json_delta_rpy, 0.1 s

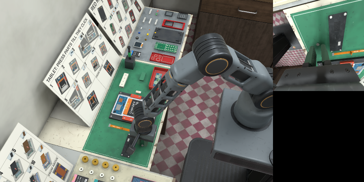R 450 191 32, 0 0 -100, 100 1 0, 18. Base. Camera 294 742 1121, 19 -57 -80, -96 -30 -1

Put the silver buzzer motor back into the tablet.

{"arm": {"position": {"x": 0.2, "y": 0.1, "z": -4.8}}}
